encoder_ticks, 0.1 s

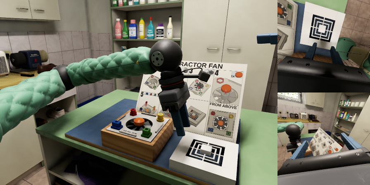R joints 55 35 -5 117 -82 71 -29, 692 -213 1265, 35 93 -7, 88 -30 37, 110. L joints 92 32 -74 123 -82 87 10, 581 -46 999, 4 -29 -96, -99 -14 0, 46. Torso joints 503. Camera 134 -225 1263, 76 57 -32, 60 -80 -2
2679,2443,1991,3380,1114,2860,1722,110,3099,2416,1205,3449,1114,3032,2160,46,503

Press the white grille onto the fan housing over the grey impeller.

2679,2443,1991,3380,1114,2860,1723,110,3058,2398,1220,3432,1064,2953,2149,46,503
